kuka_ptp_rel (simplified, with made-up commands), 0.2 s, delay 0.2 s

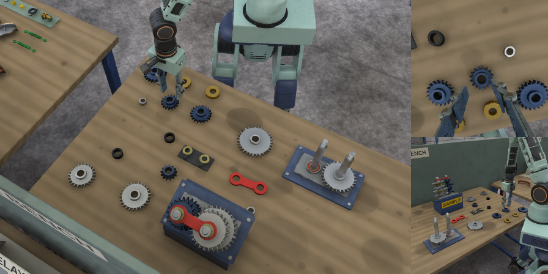R joints 26 29 -27 124 26 32 -45, 285 -297 72, 1 1 -100, -46 -89 -1, 50. Torso joints 379. Base. Camera 1111 -132 1131, -52 -3 -85, -6 100 0

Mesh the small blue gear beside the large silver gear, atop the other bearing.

; hold
